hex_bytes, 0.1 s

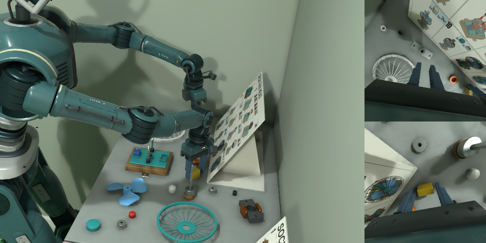R 112 860 1286, 0 100 0, -73 0 -69, 51. L 115 770 1536, 16 98 7, 38 0 -93, 22. Base. Camera 882, 4 46 89, 100 -8 0

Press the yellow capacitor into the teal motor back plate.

8018007FA800800800E6C800800800800800800CDC800800800
